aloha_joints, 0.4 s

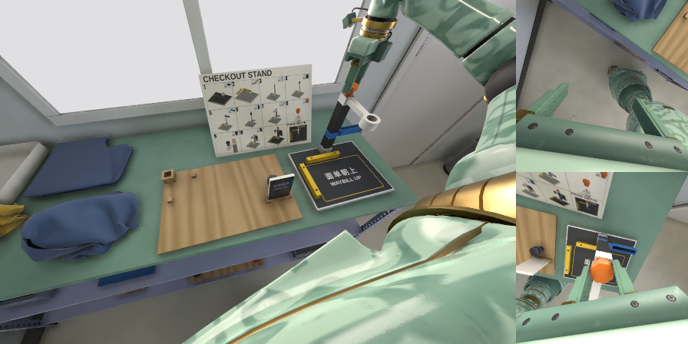R joints 115 78 -88 86 -139 136 127, 451 -529 286, 1 0 -100, 19 -98 0, 36. L joints 36 137 -11 134 163 -93 51, 276 367 346, 0 0 -100, 0 -100 0, 110. Torso joints 284. Base. Head -30 52. Camera 153 -37 532, 52 -31 -79, -51 -86 0
[0.636, 2.388, -0.184, 2.342, 2.851, -1.618, 0.886, 1.00, 2.003, 1.354, -1.537, 1.493, -2.423, 2.367, 2.212, 0.33, 0.284, 0.000, 0.000, 0.000, -0.530, 0.916]

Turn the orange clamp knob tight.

[0.636, 2.388, -0.184, 2.341, 2.851, -1.619, 0.885, 1.00, 1.919, 1.356, -1.438, 1.503, -2.466, 2.399, 2.841, 0.44, 0.284, 0.000, 0.000, -0.001, -0.530, 0.916]
